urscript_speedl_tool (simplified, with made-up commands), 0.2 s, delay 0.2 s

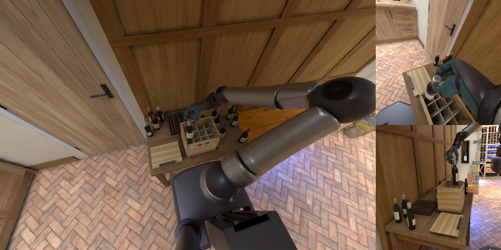R 11 587 407, -23 91 -34, -84 -1 54, 16, tips 16 31 124, 23 62 126, 6 61 125, -10 43 56, -22 42 51. Base. Camera 990, 0 84 55, 100 0 0

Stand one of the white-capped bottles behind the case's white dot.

speedl(in_tool([0.000, 0.000, 0.000, 0.00, 0.00, 0.00]), a=5)
rq_move(254)
set_thumb([0.000, 0.000, 0.000])
set_index([0.000, 0.000, 0.000])
set_middle([0.000, 0.000, 0.000])
set_ring([0.000, 0.000, 0.000])
set_little([0.000, 0.000, 0.000])
set_base([0.000, 0.000, 0.00])
